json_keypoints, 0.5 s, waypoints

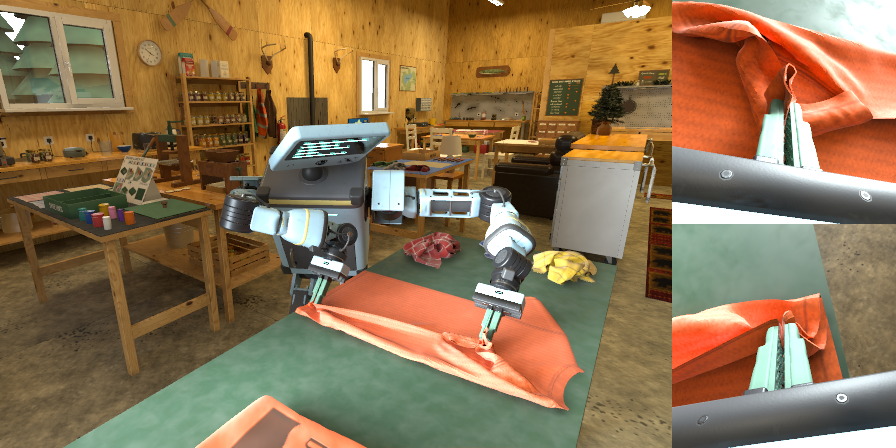R 395 50 836, 55 -31 -78, -50 -87 0, 4. L 536 487 841, 68 -40 -62, -50 -87 1, 4. Base. Camera 1402 252 1374, -95 -13 -29, -14 99 -2
{"right": {"points": [328.9, 86.9, 929.6, 400.6, 60.0, 836.4, 388.8, 39.3, 836.4]}, "left": {"points": [454.2, 535.1, 915.3, 529.6, 476.9, 841.3, 541.5, 497.5, 841.1]}, "base": [0.0, 0.0, 0.000]}

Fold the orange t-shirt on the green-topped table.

{"right": {"points": [331.1, 85.9, 929.6, 407.3, 73.8, 833.6, 380.1, 26.2, 833.7]}, "left": {"points": [453.3, 535.4, 913.5, 519.8, 465.6, 837.0, 546.9, 513.1, 836.8]}, "base": [-0.1, 0.0, 0.000]}
